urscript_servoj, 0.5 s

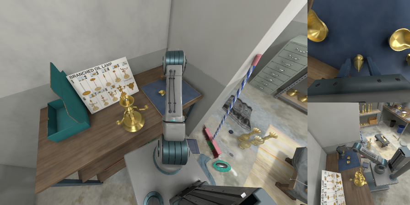R joints 27 54 -6 70 6 56 -78, 616 -321 33, 0 0 -100, -70 71 0, 44. Torso joints 494. Base. Head -25 52. Camera -8 118 679, 56 -26 -79, -42 -91 0
servoj([0.4654, 0.9405, -0.1072, 1.2195, 0.1098, 0.9845, -1.3674])
rq_move(152)
set_torso([0.494])
set_base([0.000, 0.000, 0.0000])
set_head([-0.4344, 0.9070])

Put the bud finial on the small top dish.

servoj([0.4664, 0.9511, -0.1056, 1.2208, 0.1101, 0.9701, -1.3676])
rq_move(245)
set_base([0.000, 0.000, 0.0002])
